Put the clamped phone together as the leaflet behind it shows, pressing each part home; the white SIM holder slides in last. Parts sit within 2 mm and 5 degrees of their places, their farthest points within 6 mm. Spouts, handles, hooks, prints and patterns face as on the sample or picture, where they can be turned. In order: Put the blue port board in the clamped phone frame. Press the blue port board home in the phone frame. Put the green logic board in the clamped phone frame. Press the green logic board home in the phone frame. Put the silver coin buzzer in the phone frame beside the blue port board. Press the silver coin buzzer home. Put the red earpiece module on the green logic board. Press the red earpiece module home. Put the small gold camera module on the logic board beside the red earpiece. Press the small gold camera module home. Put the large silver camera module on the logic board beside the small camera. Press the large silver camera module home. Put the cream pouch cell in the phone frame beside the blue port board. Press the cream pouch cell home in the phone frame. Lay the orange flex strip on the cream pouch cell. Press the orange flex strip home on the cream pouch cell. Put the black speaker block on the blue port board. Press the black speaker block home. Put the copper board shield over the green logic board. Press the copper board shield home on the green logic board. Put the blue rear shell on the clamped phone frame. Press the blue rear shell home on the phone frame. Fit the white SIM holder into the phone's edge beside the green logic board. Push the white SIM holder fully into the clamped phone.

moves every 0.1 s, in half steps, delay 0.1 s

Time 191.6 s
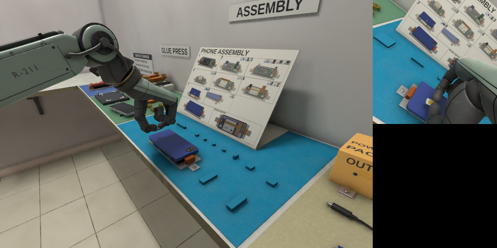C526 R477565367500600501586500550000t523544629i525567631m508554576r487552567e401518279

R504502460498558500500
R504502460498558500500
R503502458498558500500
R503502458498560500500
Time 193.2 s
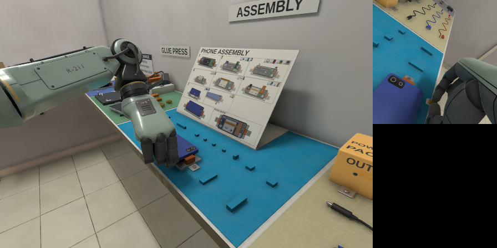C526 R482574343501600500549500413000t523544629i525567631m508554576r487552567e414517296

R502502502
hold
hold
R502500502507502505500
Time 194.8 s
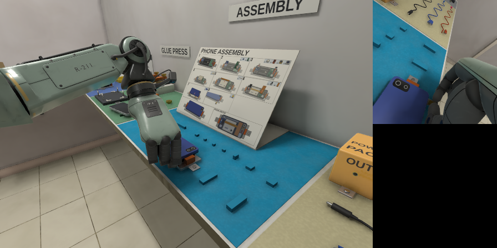C526 R483574344497600506547507412000t523544630i525567630m508554576r487552567e415517297

R493498495t501507496i501496499
hold
hold
hold
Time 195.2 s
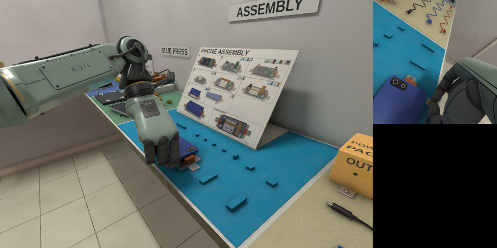C526 R482574343497600506547507412000t523544630i525567631m508554576r487552567e414517296

R502500500506500501500
R502502498512498499500
R501500496516496499500
R499500496516496499500
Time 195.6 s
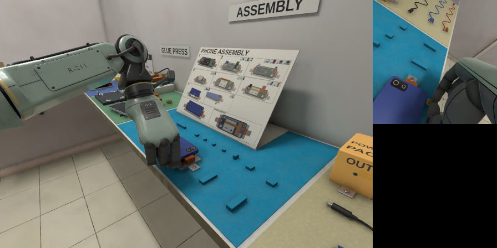C526 R483574343497599513549513414000t523544630i525567631m508554576r487552567e412518293

R500502498514496499500
R500502500512498498500
hold
R500500500502500500500
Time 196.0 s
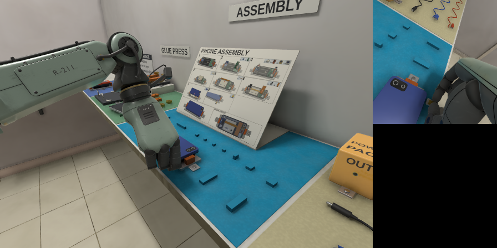C526 R483574343498598521550520416000t523544630i525567631m508554576r487552567e409518289

hold
hold
R502500500
R504500499
R504500501
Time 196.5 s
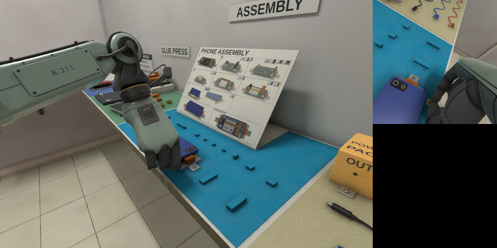C526 R483574343497598522550520416000t523544630i525567631m508554576r487552567e409518290

hold
R502500502
R502500502
R502500502
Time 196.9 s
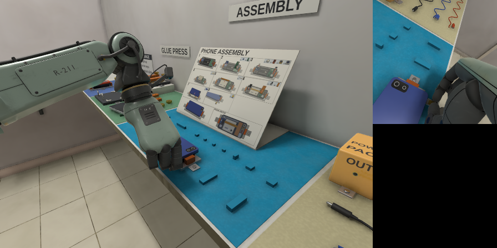C526 R484574344497598522550520416000t523544630i525567631m508554576r487552567e410518290

hold
R502498502
hold
R502500502
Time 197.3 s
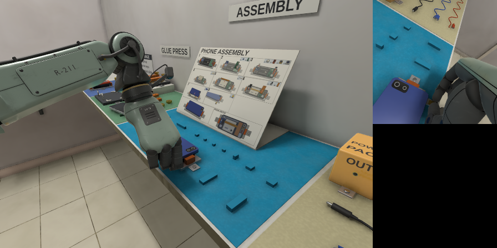C526 R484574344497598522550520416000t523544630i525567631m508554576r487552567e410518290

hold
hold
R500500500
R498500498
hold
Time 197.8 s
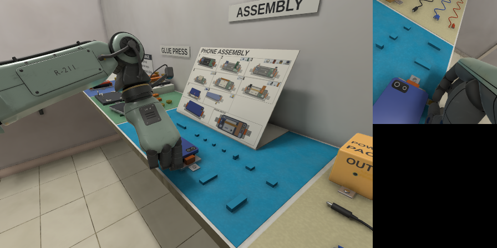C526 R484574344498598522550520416000t523544630i525567631m508554576r487552567e410518290

R496500499
hold
hold
hold
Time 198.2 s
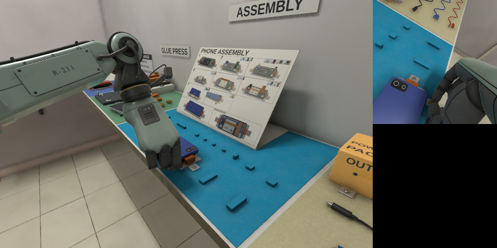C526 R483574344498598522550520416000t523544630i525567631m508554576r487552567e409518290

R500500502493502497500
R500500502487506497500
R501500504489504498500
R503500504
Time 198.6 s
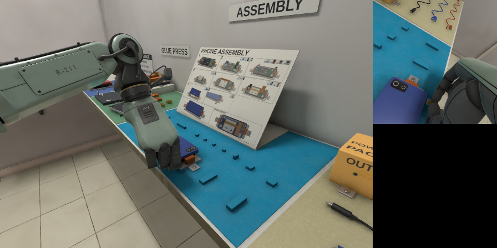C526 R483574344500599516548514414000t523544630i525567631m508554576r487552567e411518292

hold
hold
hold
R500498500
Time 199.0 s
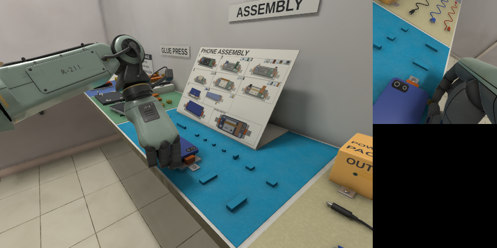C526 R483574344500599515548513414000t523544630i525567631m508554576r487552567e411518292

hold
hold
R502500500
R502500502
hold
